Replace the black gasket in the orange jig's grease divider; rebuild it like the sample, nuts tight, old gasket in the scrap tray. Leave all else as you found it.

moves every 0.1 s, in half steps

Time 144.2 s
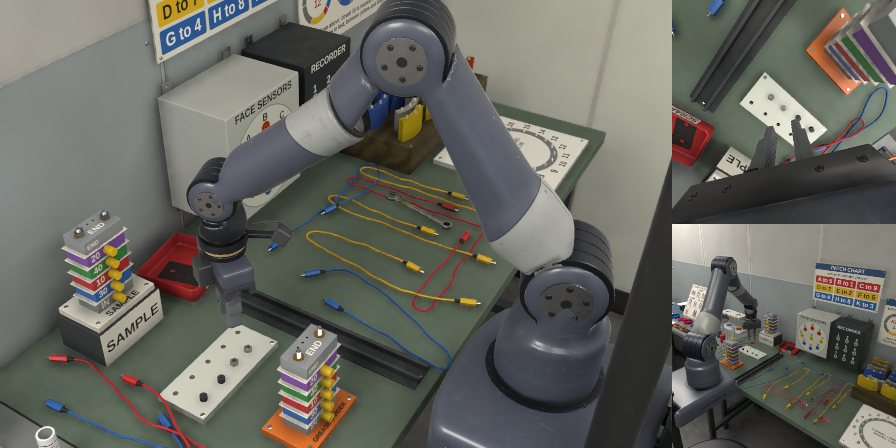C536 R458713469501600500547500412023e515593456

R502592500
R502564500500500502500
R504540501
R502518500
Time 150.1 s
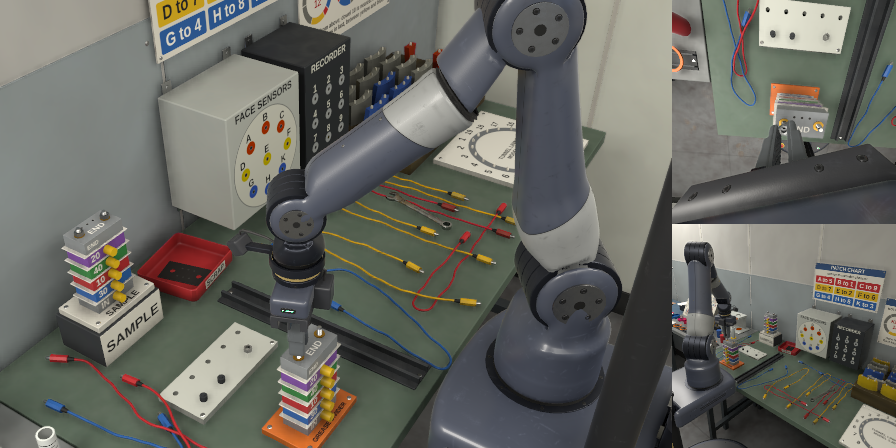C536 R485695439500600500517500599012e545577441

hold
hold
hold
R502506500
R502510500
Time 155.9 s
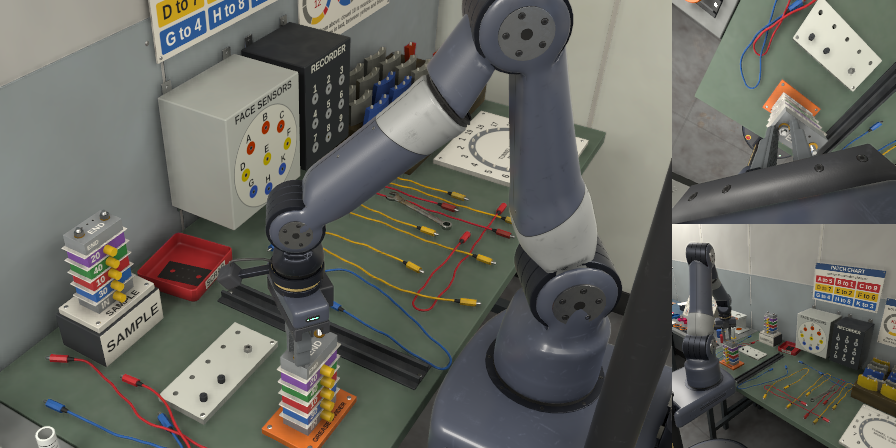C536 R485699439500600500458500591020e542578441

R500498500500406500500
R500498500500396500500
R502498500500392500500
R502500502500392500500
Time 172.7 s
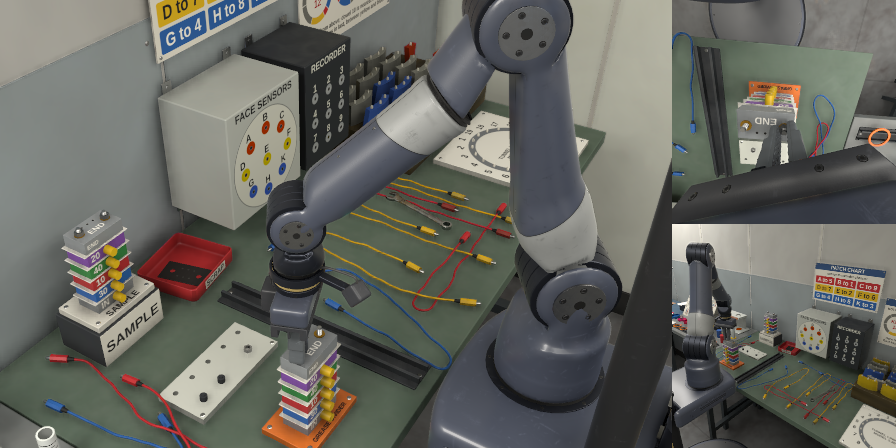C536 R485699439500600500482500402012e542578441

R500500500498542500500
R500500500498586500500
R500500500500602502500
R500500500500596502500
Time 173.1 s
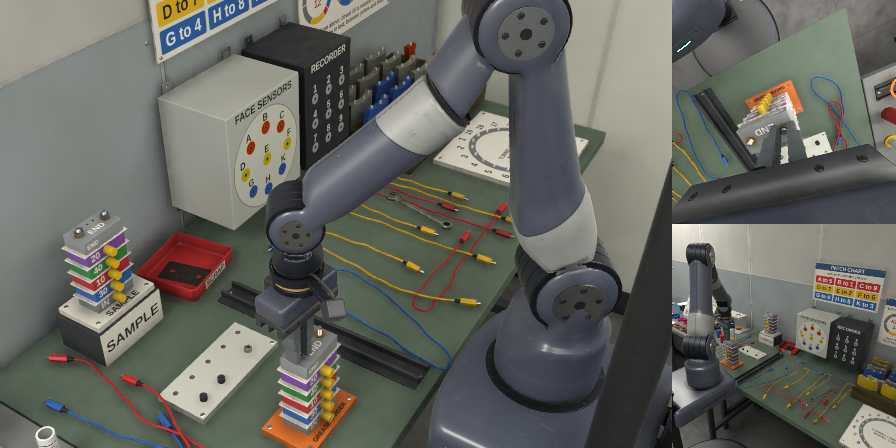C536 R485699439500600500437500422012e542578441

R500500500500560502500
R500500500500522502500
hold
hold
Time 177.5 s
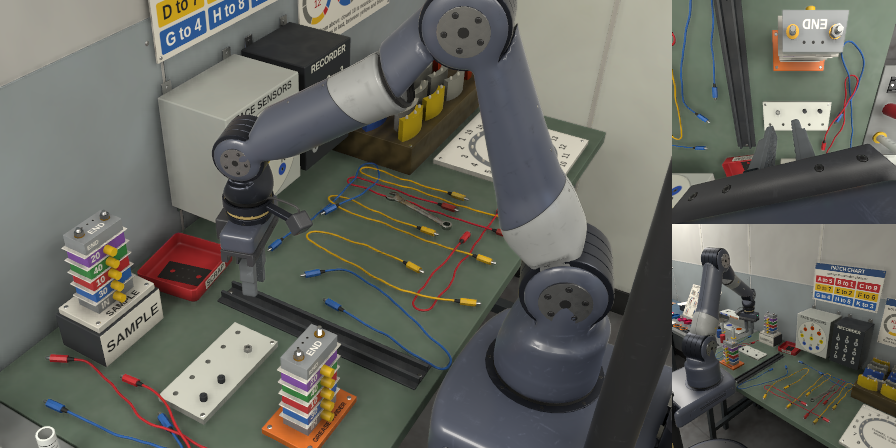C536 R467694469500600500484500401024e532582452

R478530541502400500500
R479550539500402500500
R484574530500424500500
R493594517500460500500
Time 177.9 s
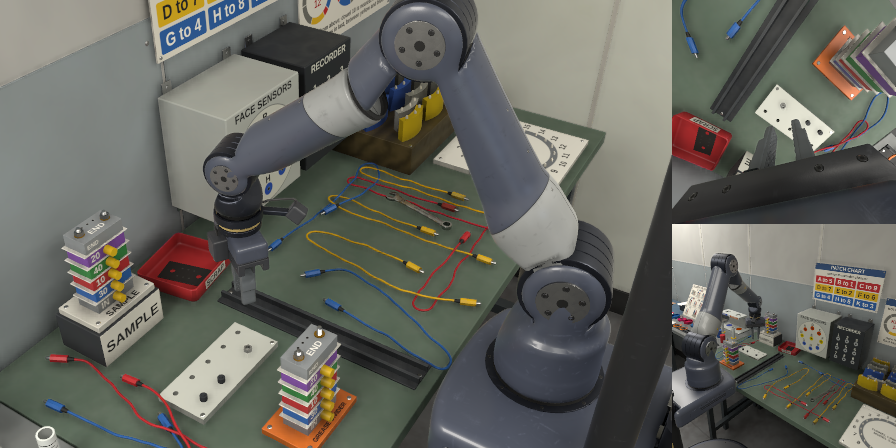C536 R463707477501600500544500410024e523589458

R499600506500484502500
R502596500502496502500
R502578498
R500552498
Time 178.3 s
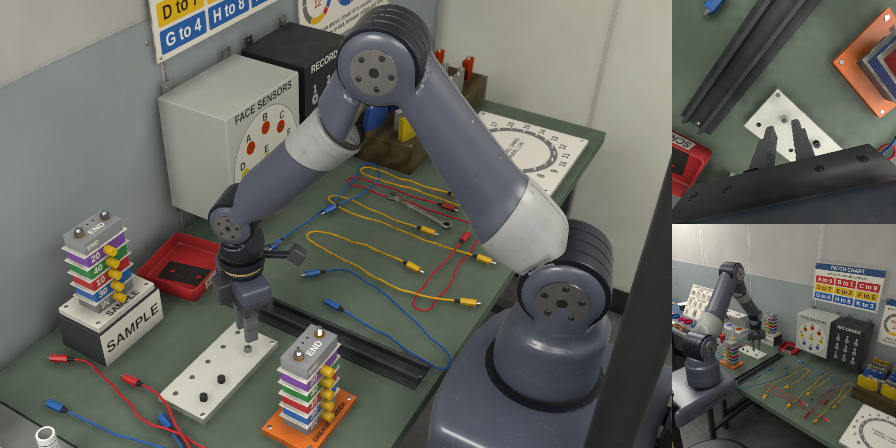C536 R463725477500600500548500412024e511598461

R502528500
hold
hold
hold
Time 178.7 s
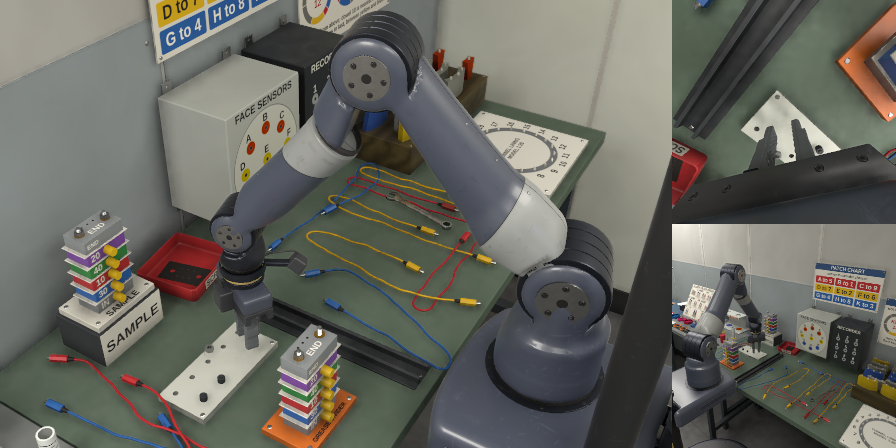C536 R463729477500600500547500412024e509601462

hold
hold
R488498500
R472498499
R447498498
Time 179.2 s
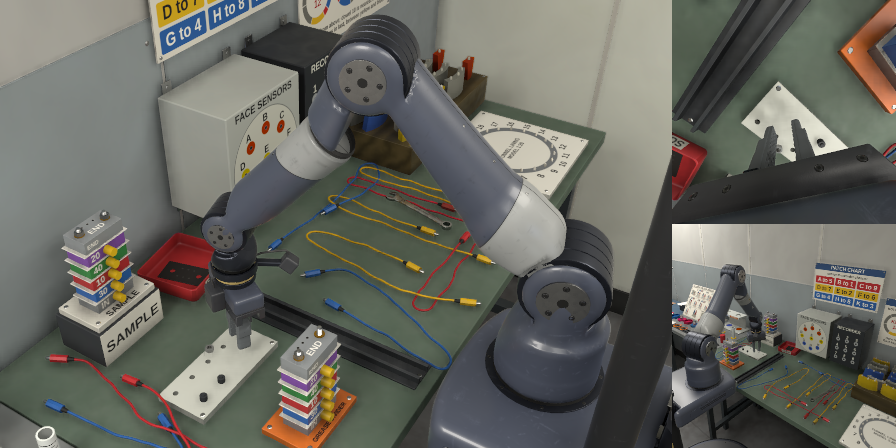C536 R460729477500600500547500412024e508602462

R433500500
R445500502
R463498501
R484498499
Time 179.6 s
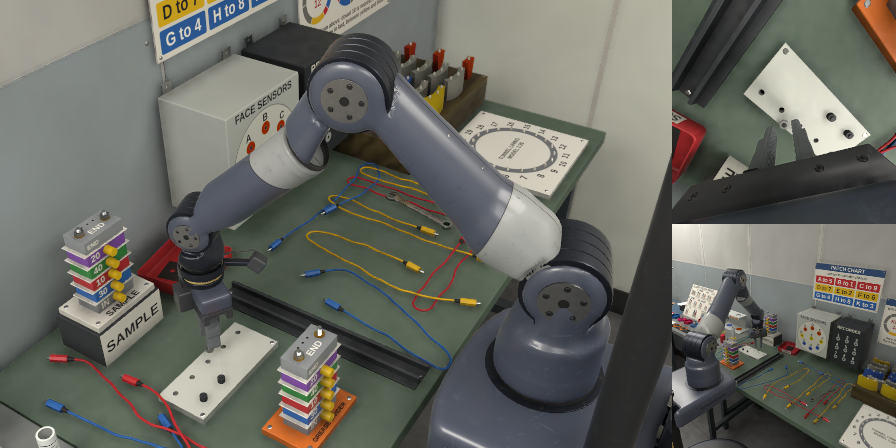C536 R447729477500600500547500412024e503607461

R496498499
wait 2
R502498500
R502500500500502500500
R502510500500516500500
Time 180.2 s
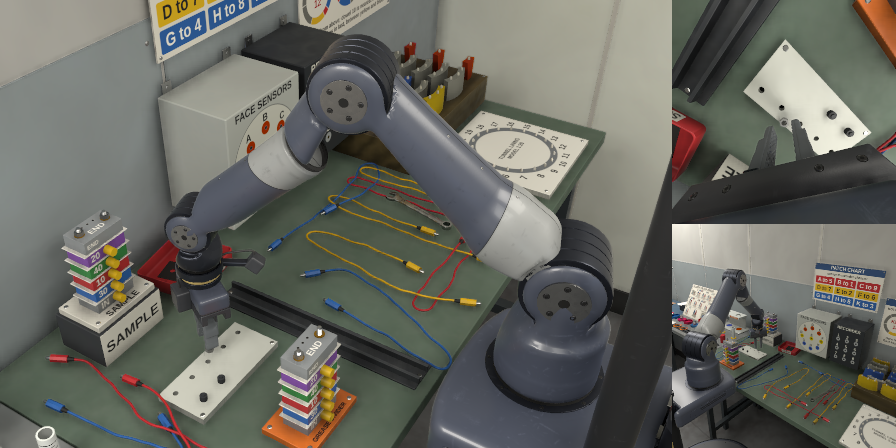C536 R447729477500600500547500412024e502608461

R502522500500528500500
R502526500500520500500
R502520500
R502512500
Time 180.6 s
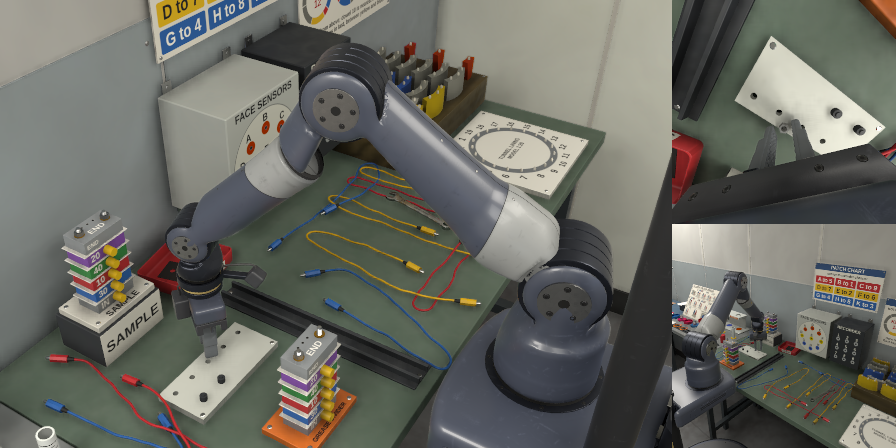C536 R447734477500600500534500406024e500611462

hold
hold
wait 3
R504496501
hold
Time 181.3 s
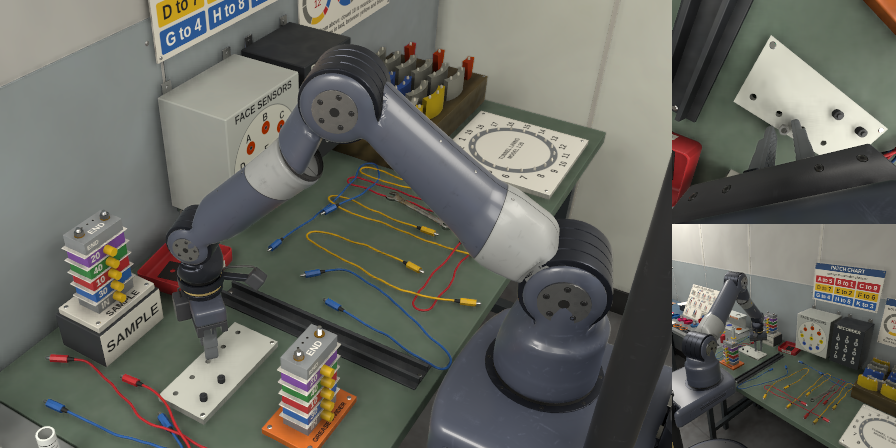C536 R447735477500600500535500406024e500611462

hold
hold
R502498500500500500476
hold
hold
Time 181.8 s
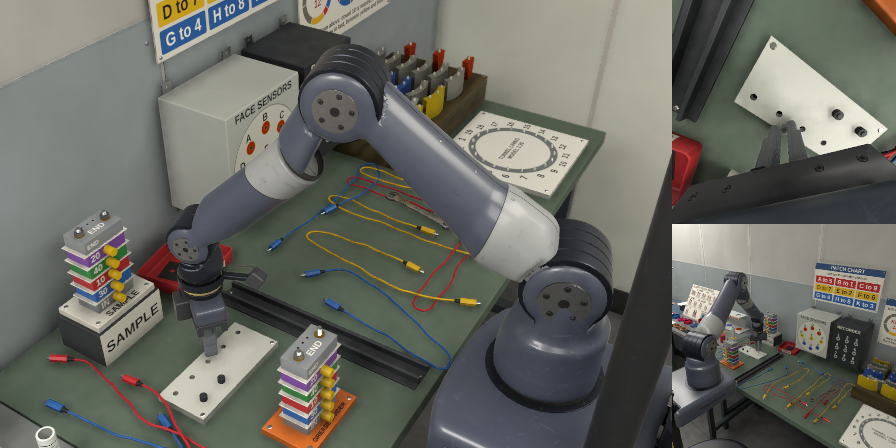C536 R447735477500600500535500406012e500611462

hold
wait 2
R502492500
R502482500
R502462498
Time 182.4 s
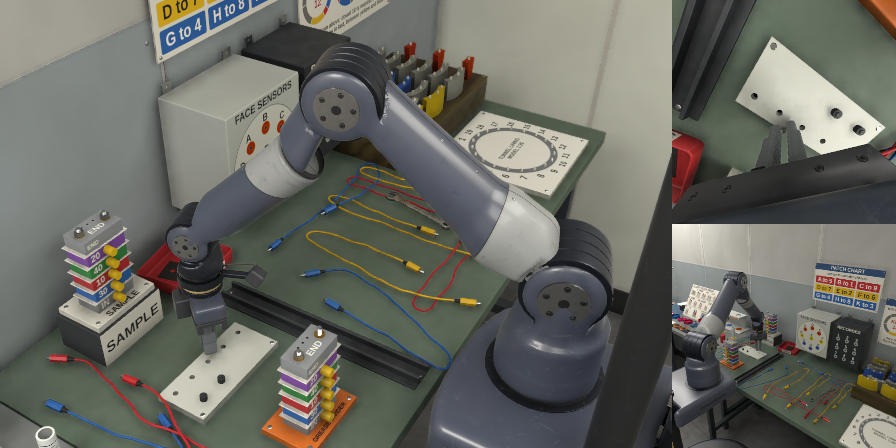C536 R447733477500600500535500406012e501610462

R502436498
R502414500
R504404501
R504398499498498500500
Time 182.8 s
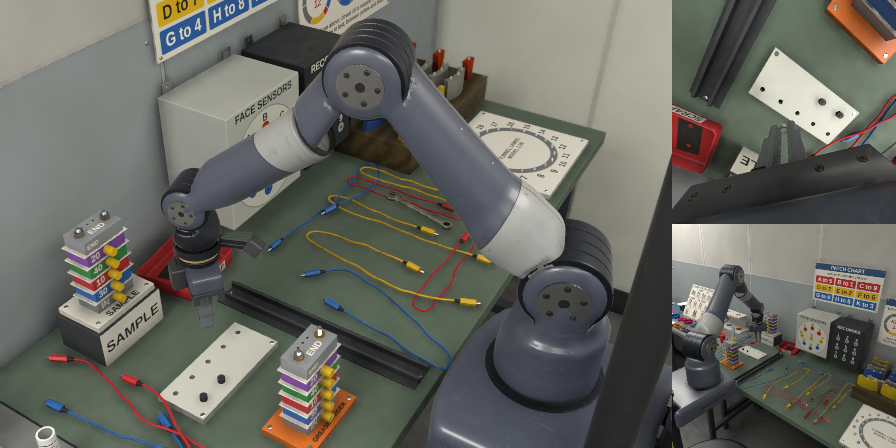C536 R447716477500600500535500406012e508601460

R509396498500492500500
R520408492500472500500
R539422479500444500500
R552446471500422500500
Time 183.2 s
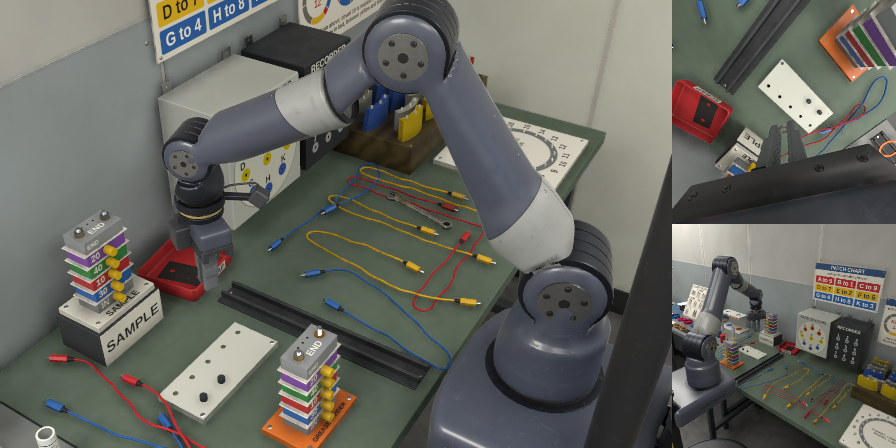C536 R451696474500600500555500416012e520590456

R559468466500410500500
R561488467500408498500
R561496467500406498500
R559498466500406500500
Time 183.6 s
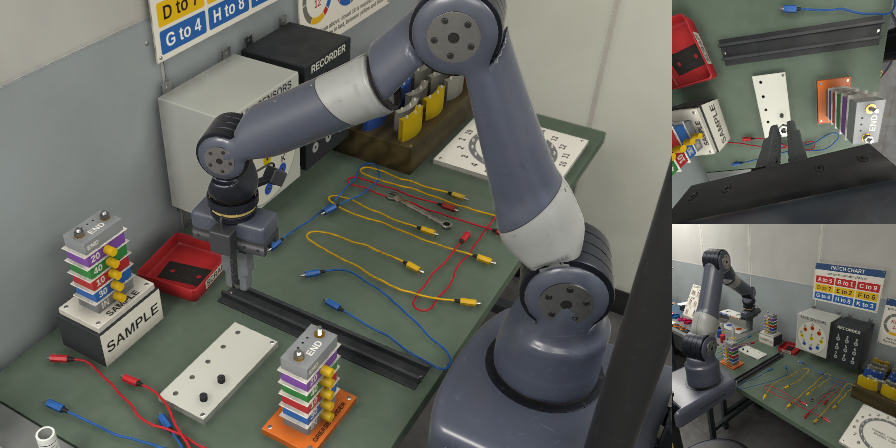C536 R464692467500600500596500471012e531583452

R559500466500406500500
R559500466500406498500
R561498467500406498500
R561498467500406500500
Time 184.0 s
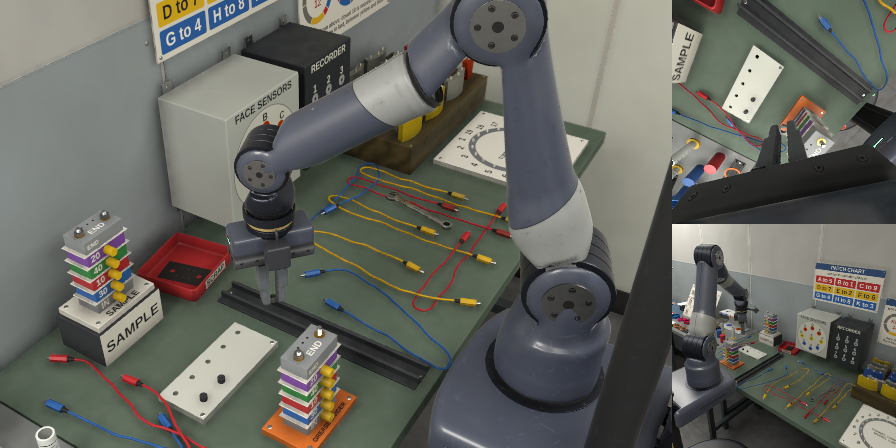C536 R477692459500600500591500541012e541579448

R559500466500406500500
R557500468500412500500
R552502471500420500500
R541508479500438500500
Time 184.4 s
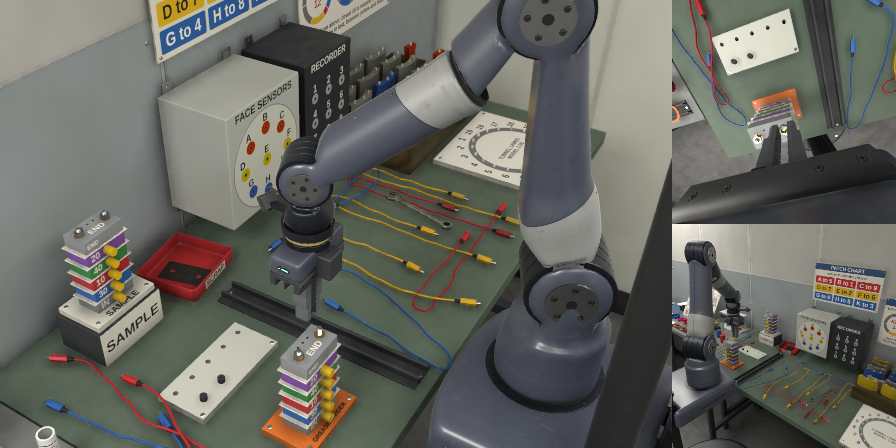C536 R488692453499600500553500585012e551576445

R523518488500464498500
R509518496500484498500
hold
hold
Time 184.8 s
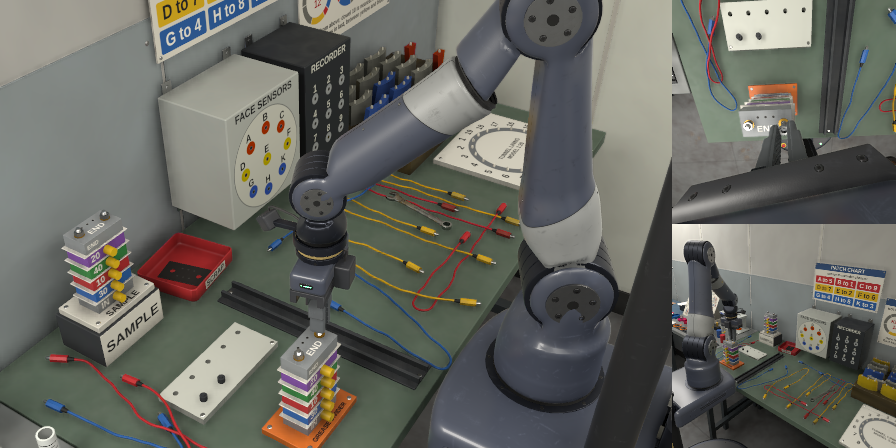C536 R492695450500600500530499595012e551576444

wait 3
R500500502
hold
R500500502
hold
hold
R502506500
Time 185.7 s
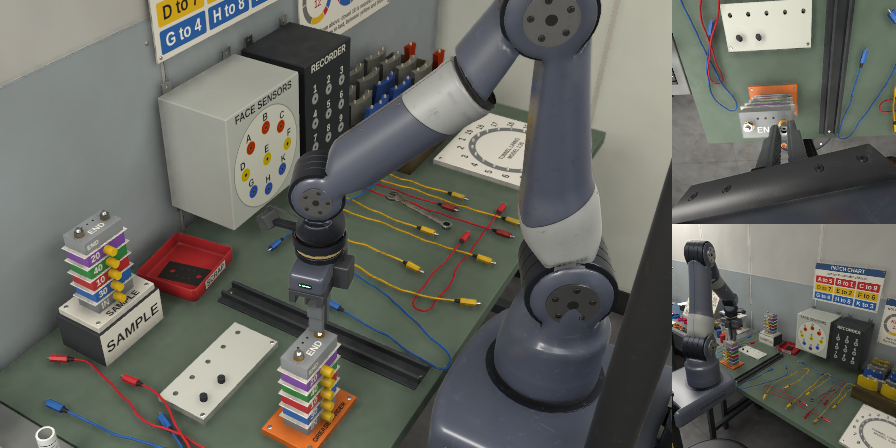C536 R492696451500600500531499595012e550576445

R502510500
hold
R502502500
hold
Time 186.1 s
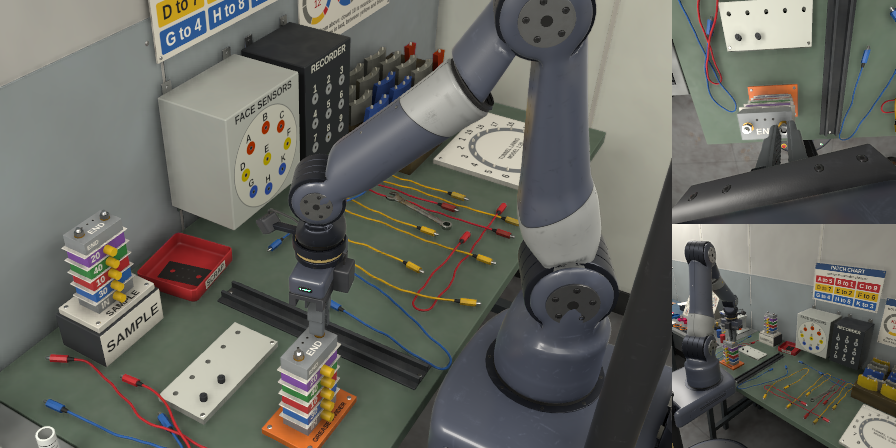C536 R492697450500600500531499595012e549576445

hold
R502502502
R502506502
R500508500
R500508500498508500500
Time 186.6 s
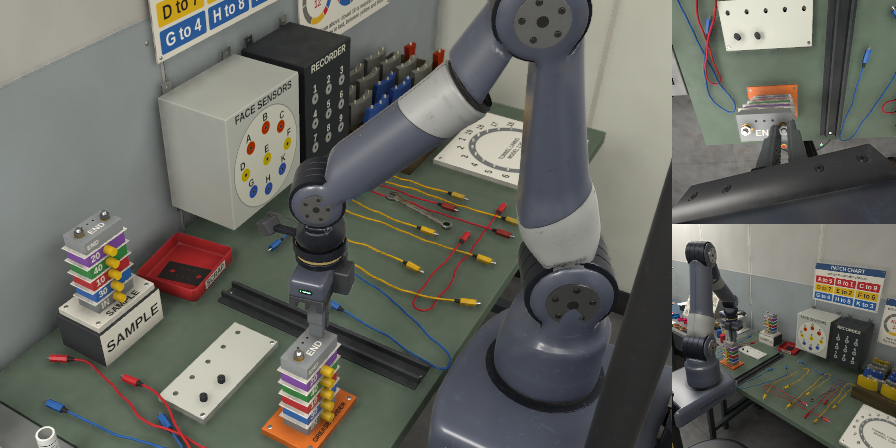C536 R492698450500600501531499595012e548576445

R500504500498546502500
R500504500500586502500
R500504500500604500500
R500504500500608500500
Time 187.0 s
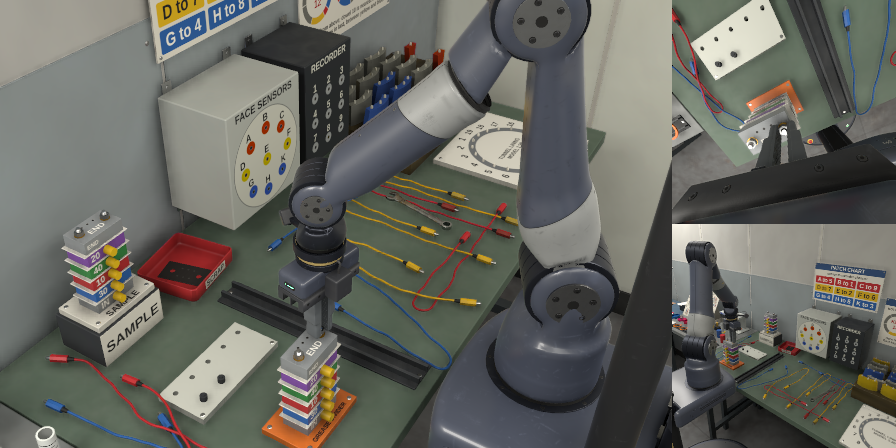C536 R492698450500600500575500567012e548576445

R500504500500610502500
R500504500500608502500
R500504500498612500500
R500504500498610502500
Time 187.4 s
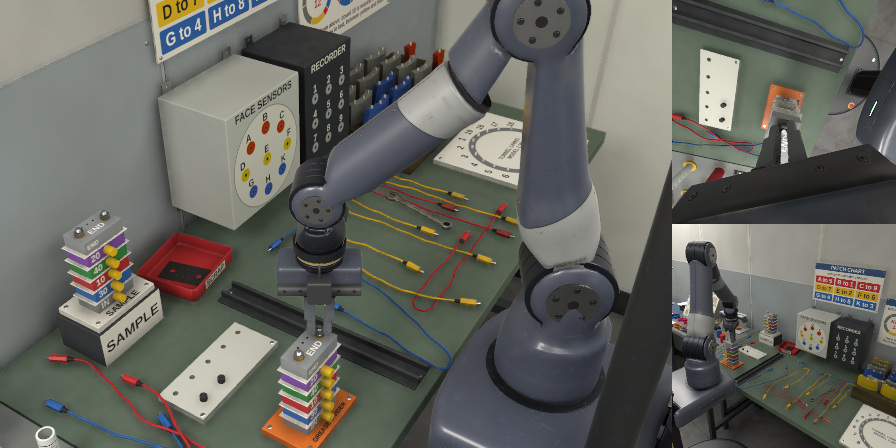C536 R492698450500600500600500490012e548576445

R500504500500610502500
R500504500500610500500
R500504500500608502500
R500504500500610502500
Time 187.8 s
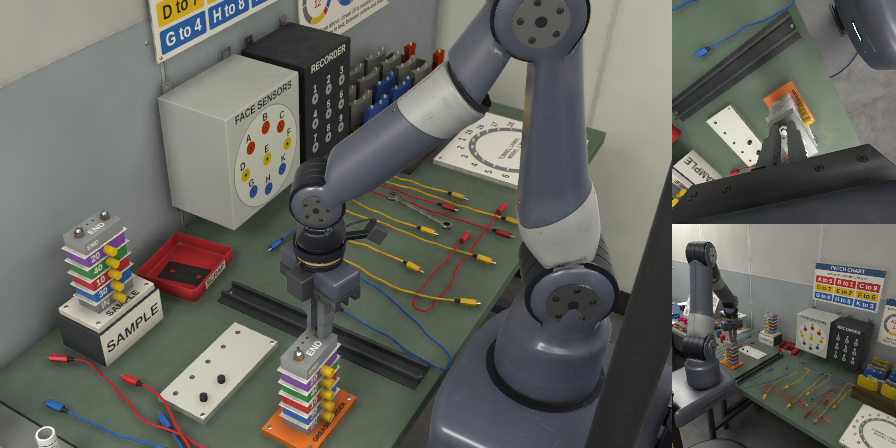C536 R492698450500600500560500420012e548576445

R500504500498608502500
R500504500498608502500
R500504502500610500500
R500504502500610500500
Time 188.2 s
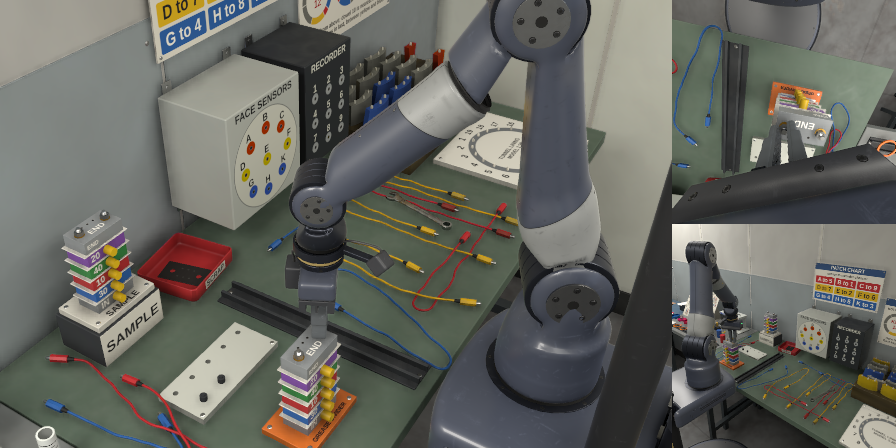C536 R492698450500600500494500400012e548576445

R500504500500610502500
R500504500500610502500
R500504502498610502500
R500504502498610502500
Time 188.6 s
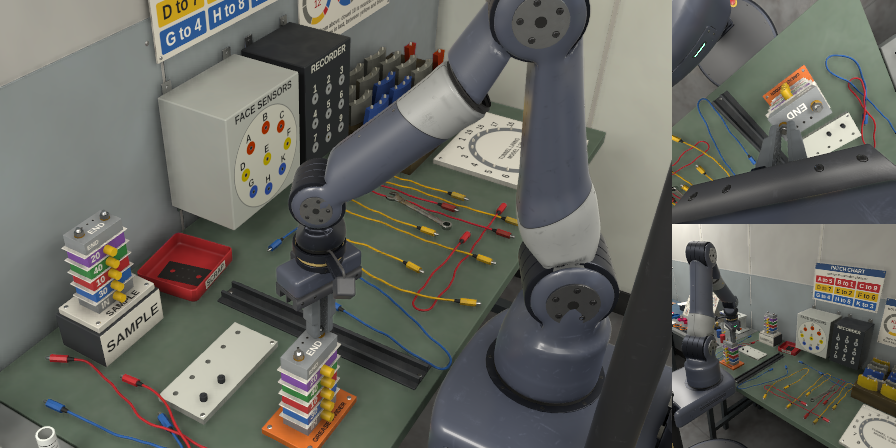C536 R492698450500600500416500446012e548576445

R500504502500610502500
R500504502500610502500
R500504502500610502500
R500504502500610502500
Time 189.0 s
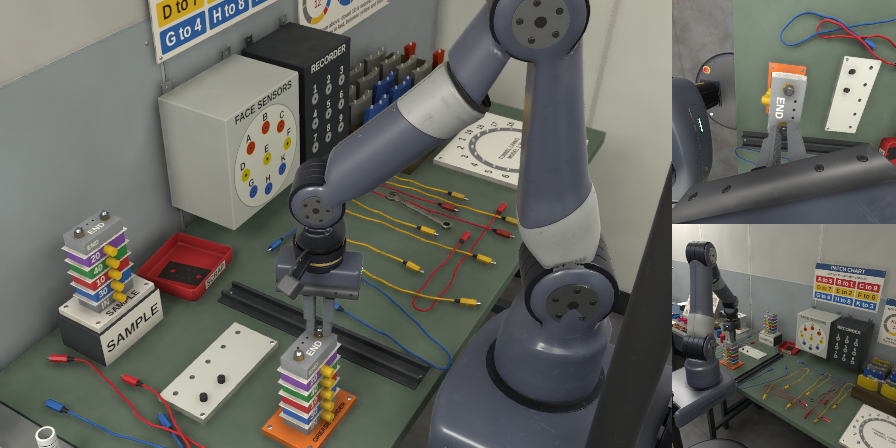C536 R492699450500600500401500515012e548576445

R500504502500608502500
R500504502500612502500
R500504502500610502500
R500504502500604502500
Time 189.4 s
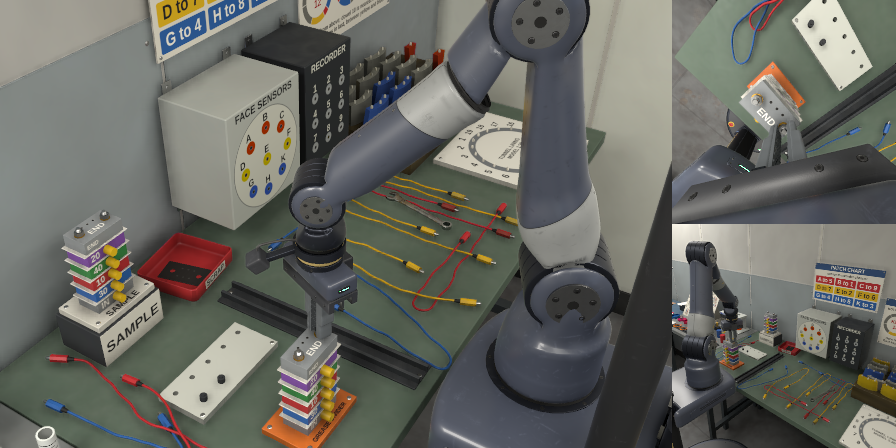C536 R492699450500600500452500587012e548576445

R500504502500566500500
hold
hold
hold
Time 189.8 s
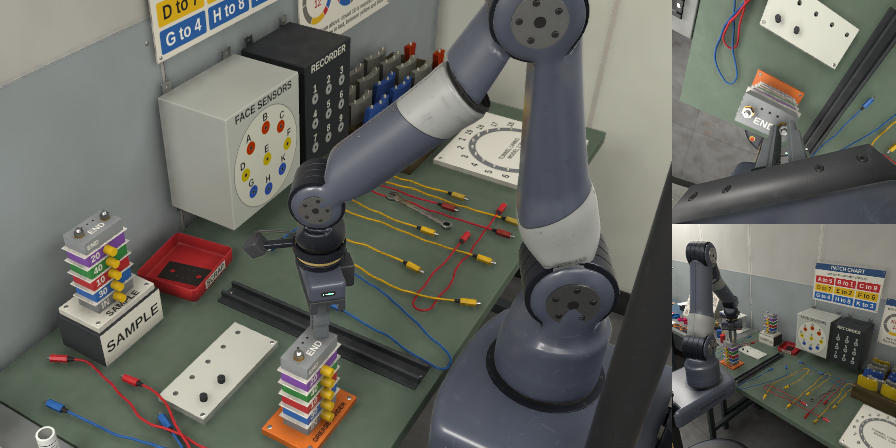C536 R492699450500600500478500598012e548576445

R500504502500500502510
R500504502500500502508
hold
R502500500
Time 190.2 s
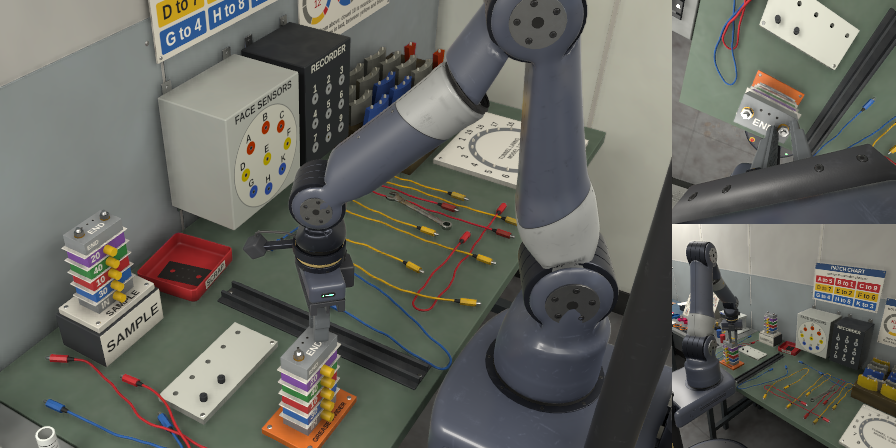C536 R492699451500600500478500598020e547577445

R502498500500478500500
R502498500500434500500
R502498500500402500500
R502500500502396500500
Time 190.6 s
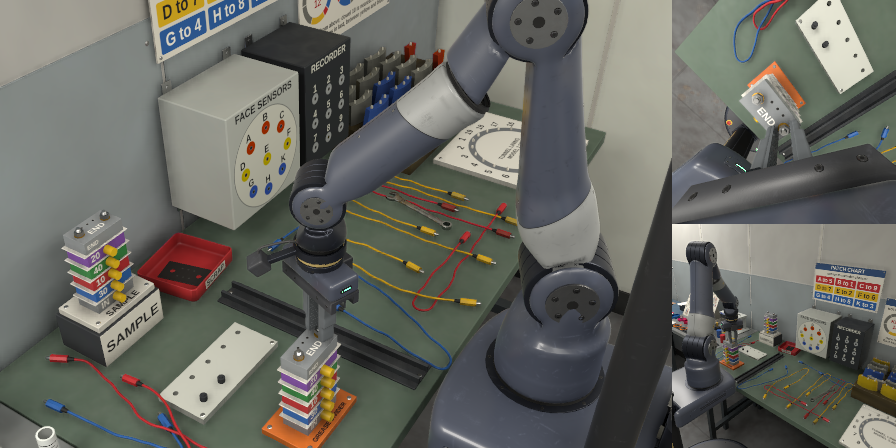C536 R492699451500600500439500579020e547576445

R500500500502396500500
R500498500500394500500
R502498502500392498500
R502500502500392500500
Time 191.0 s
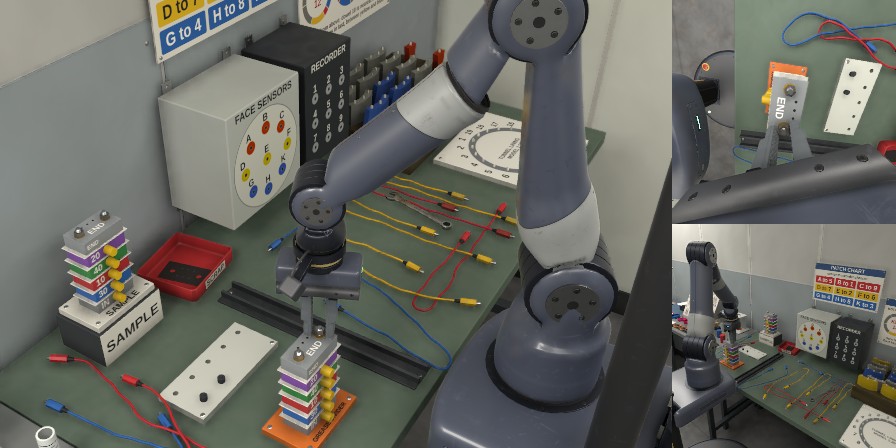C536 R492699451500600500400500502020e547576445

R502500500500396500500
R502498500500394500500
R500498500500394500500
R500500502500392500500
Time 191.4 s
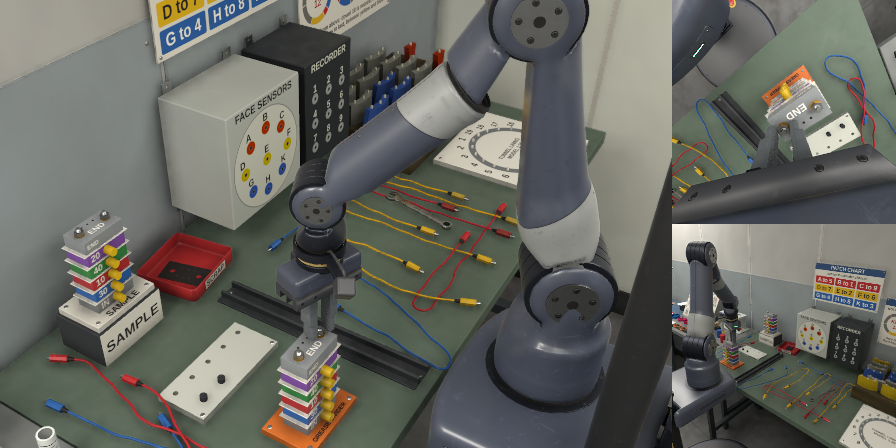C536 R492699450500600500429500429020e548576445

R502500502502392500500
R502500500502394500500
R502498500500394498500
R502498500500394498500
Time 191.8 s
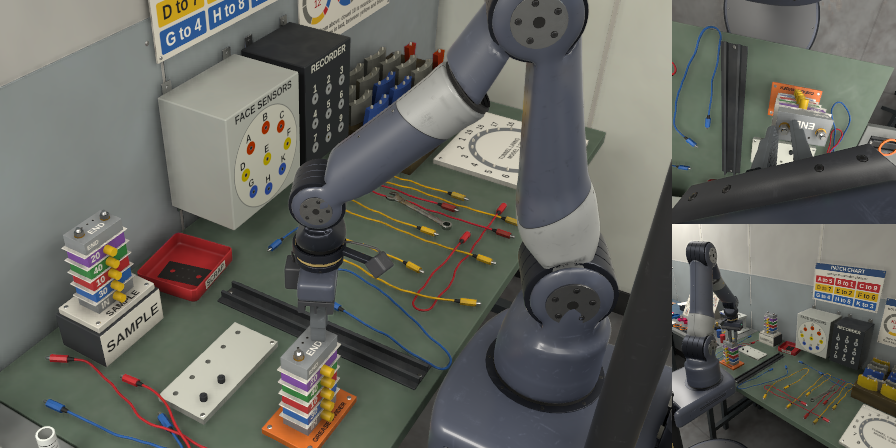C536 R492699451500600500501500400020e547576445

R502500500500394500500
R502500500500392500500
R500500502500394500500
R500498502500396500500
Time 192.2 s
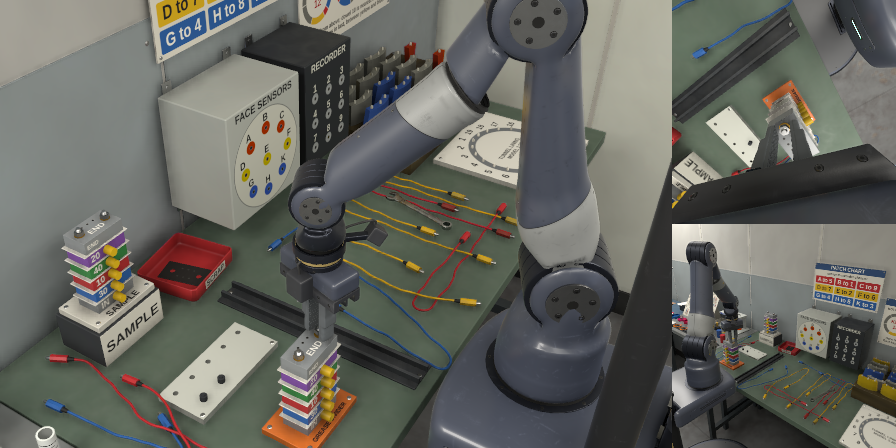C536 R492699451500600500573500432020e547576445

R502498500502394500500
R502498500502392500500
R502500500500392500500
R502500502500396500500
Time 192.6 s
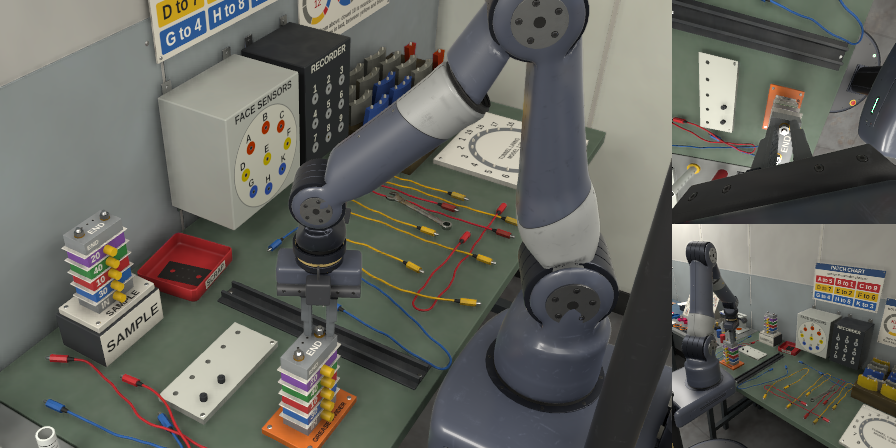C536 R492699451500600500600500507020e548576445

R502500500500396500500
R502498500500394500500
R500498500500420500500
R500500502500460500500
